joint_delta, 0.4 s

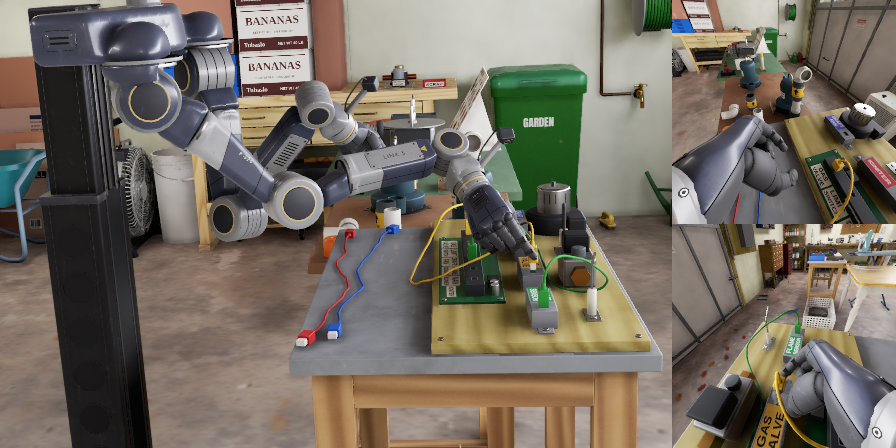R joints -22 54 -3 42 -48 -84 130, 699 -120 86, 62 -3 -79, -5 -100 1, 8, tips 15 30 124, 16 60 125, 7 45 63, -10 43 56, -22 41 51. L joints -48 23 17 114 -62 -109 98, 461 162 174, 60 0 -80, 0 -100 0, 18, tips 15 -24 124, 15 -69 125, 6 -43 74, -10 -40 66, -21 -39 60. Torso joints 604. Base. Camera 549 -1758 556, -11 96 -24, 99 10 -5

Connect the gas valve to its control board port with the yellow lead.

R499496499487499510513492t501511497i502489496r500500500l500500500 L500500500500500500500499t501500500i500500500m500500500r500500499l500500499
